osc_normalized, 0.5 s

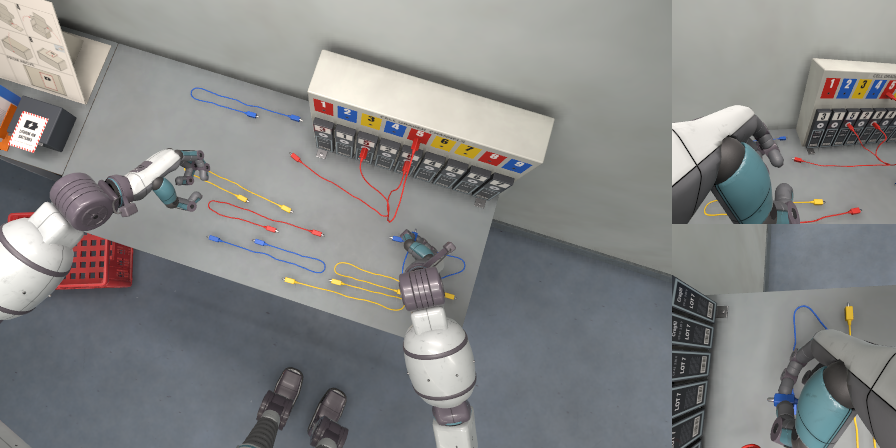R 679 -42 82, 51 61 -61, -4 -69 -72, 0, tips 25 42 133, 31 69 136, 9 56 78. L 552 434 267, 7 -60 -80, -98 -20 6, 13, tips 24 -34 134, 26 -82 135, 9 -54 93. Base. Camera 463 57 1286, 14 7 -99, 43 -90 -1

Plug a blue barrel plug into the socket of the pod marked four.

[0.582, 0.140, 0.210, 0.339, 0.139, -0.097, 1.00, 0.000, 0.000, 0.000, 0.000, 0.000, 0.000, 0.000, 0.000, 0.000, 0.000, 0.000, 0.000, 0.000, 0.000, 0.000, 0.78, 0.000, 0.000, 0.000, 0.000, 0.000, 0.000, 0.000, 0.000, 0.000, 0.000, 0.000, 0.000]
